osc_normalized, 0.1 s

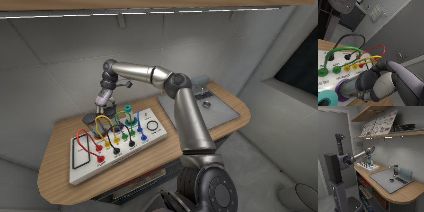R 523 -113 1034, 0 0 -100, -30 96 0, 50, tips 12 8 105, 20 69 106, 5 70 105, -8 34 54. Base. Head -43 45. Camera 111 -57 1411, 52 -48 -70, -68 -74 0

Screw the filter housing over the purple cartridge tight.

[0.004, 0.002, 0.002, 0.001, 0.001, -0.152, 0.14, 0.000, 0.000, 0.000, 0.000, 0.000, 0.000, 0.001, -0.008, -0.003, 0.000, 0.000, 0.000, 0.000, 0.000, 0.000, 0.000, 0.000]
